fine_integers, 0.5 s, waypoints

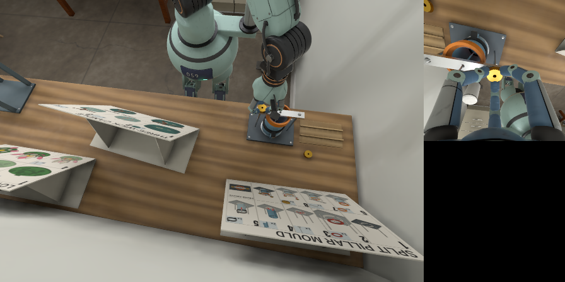R 293 285 163, 0 0 -100, -33 -95 0, 20, tips 0 -18 145, 17 9 145, -14 9 144. Base. Camera 628 203 731, -32 -11 -94, -16 99 -6
29280,28486,16312,-30964,5188,13,2012,0,-1825,14517,1686,925,14544,-1377,946,14430,0,0,0

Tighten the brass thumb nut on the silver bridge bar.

29311,28587,16407,-30754,6524,-21,665,0,-1733,14520,1570,922,14541,-1305,914,14434,0,1,0
